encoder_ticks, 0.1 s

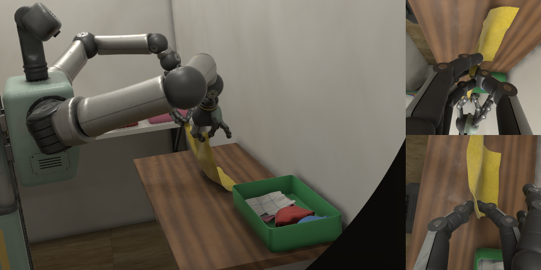R joints 107 34 -97 106 -52 21 163, 526 24 194, 3 57 -82, 99 12 12, 0, tips 0 -6 146, 23 78 145, 0 8 148, -23 78 145. L joints 129 58 -125 102 -61 41 -39, 526 251 197, 0 -50 -86, 100 0 0, 0, tips 0 4 146, 23 4 145, 0 -12 148, -23 2 145. Torso joints 648. Base. Camera 53 -1603 686, 27 92 -27, 95 -30 -9
3262,2436,943,3251,1454,2282,3902,0,0,-6,146,23,78,145,0,8,148,-23,78,145,3515,2709,630,3211,1354,2510,1604,0,0,4,146,23,4,145,0,-12,148,-23,2,145,648,0,0,2048

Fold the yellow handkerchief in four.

3249,2444,943,3277,1460,2260,3908,0,0,4,140,23,78,145,0,-8,140,-23,78,145,3509,2729,630,3239,1359,2491,1609,1,0,-6,141,23,4,145,0,-2,145,-23,2,145,648,0,0,2048
